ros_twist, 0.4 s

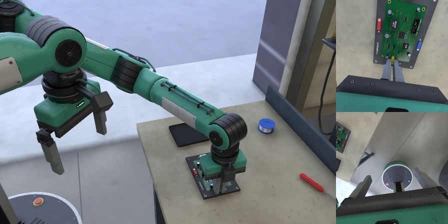R 578 -2 1124, 0 0 -100, 0 -100 0, 110. L 780 258 841, 0 0 -100, 71 70 0, 6. Camera 936 -293 1532, -40 69 -61, 87 49 -1

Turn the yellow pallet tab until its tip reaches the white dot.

right_twist: {linear: {x: 0.000, y: 0.000, z: 0.000}, angular: {x: 0.00, y: 0.00, z: 0.00}}
right_gripper: {position: 0.110}
left_twist: {linear: {x: 0.000, y: -0.001, z: -0.001}, angular: {x: 0.00, y: 0.01, z: -0.84}}
left_gripper: {position: 0.000}
